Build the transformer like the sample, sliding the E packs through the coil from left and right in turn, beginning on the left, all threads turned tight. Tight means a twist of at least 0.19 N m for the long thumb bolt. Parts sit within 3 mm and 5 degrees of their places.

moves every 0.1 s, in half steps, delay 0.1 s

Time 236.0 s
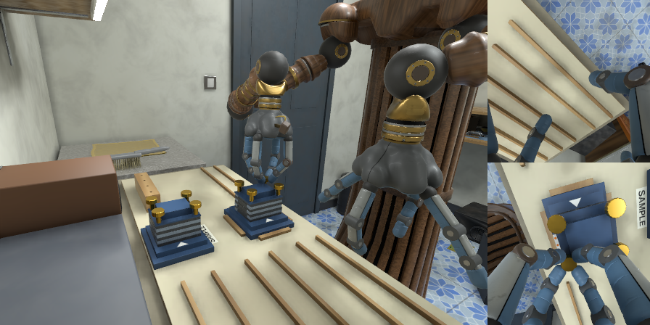C518 R517564428498600491425504566020t500480678i520500678m500520678r481499678e501531530 L565567359500600500587500549088t500554679i646500658m500446679r354500657e663468335

R502498502497578493500
R502498502498536498500
hold
hold
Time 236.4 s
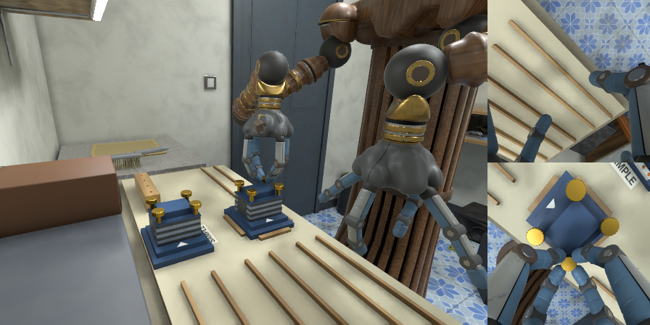C518 R517564428497600491454507588020t500480678i520500678m500519678r481499678e504536529 L565567359500600500587500549088t500554679i646500658m500446679r354500657e663468335

R502498502500496500500t500507497i490501495m499490495r509499496
R502496502500494500500t500502499i497500499m500497499r503500499e492490498
R502494502500492502500t500499500i501500500m500501500r499500500
R502492502500486502500i501500500m500501500
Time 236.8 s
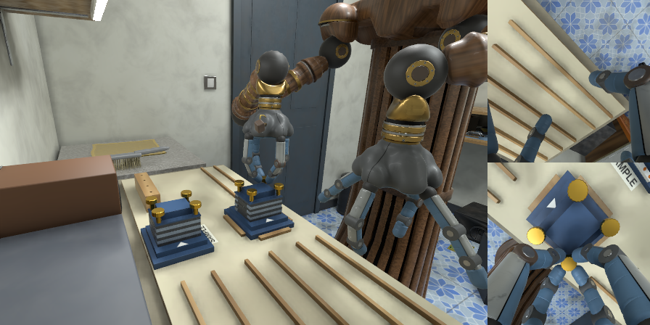C518 R517564428497600491450506586022t500479679i521500679m500521678r480499679e503534529 L565567359500600500587500549088t500554679i646500658m500446679r354500657e663468335

R502494502499452504500t500498499i502500499m500501499r499500499
R500496502500416508500t500497499i502500499m500502499r498500499e476462510
R500498502502402511500t500497500m501502499r497500500
R499498504504400509500i502500500r498500500e472452507
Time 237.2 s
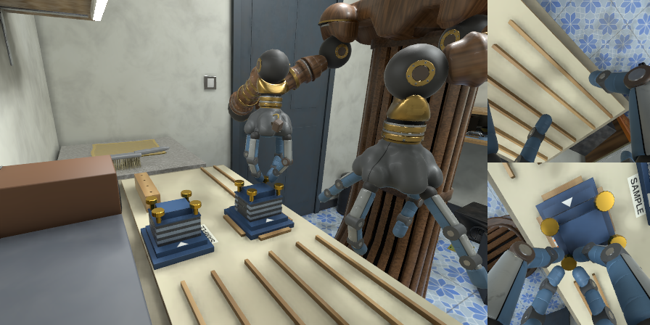C518 R517563427496599490413502549027t500476678i523500678m500523678r477499678e499528530 L565567359500600500587500549088t500554679i646500658m500446679r354500657e663468335

R499498504502400509500
R500498502502402509500i502500501m500501501r499501501e478458508
R502498502502404509500t500499501m500501501r498501501
R501496504502404509500m500501501e483460503
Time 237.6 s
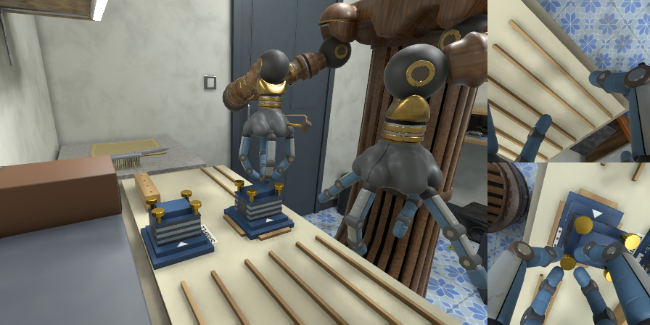C518 R517563427497599490406494467030t500475679i525500679m500525678r475500679e494518532 L565567359500600500587500549088t500554679i646500658m500446679r354500657e663468335

R501498504502404509500
R502498502502404509500m500501500e485462501
R502498502502404509500
R500498502502404509500
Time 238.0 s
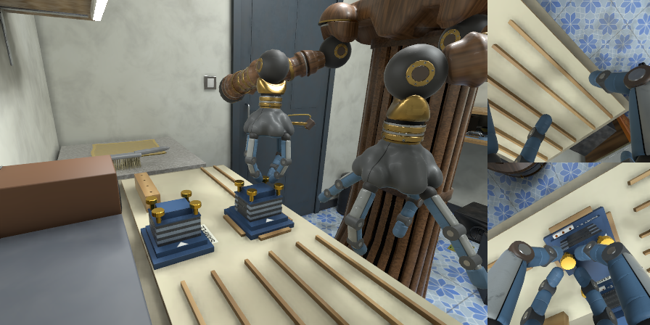C518 R517563428497599490446490417031t500474679i525500679m500525678r475500679e491510533 L565567359500600500587500549088t500554679i646500658m500446679r354500657e663468335

R500498502502404509500e488462498
R502498502504404509500
R501498504504404509500
R501498504502404509500e492468500
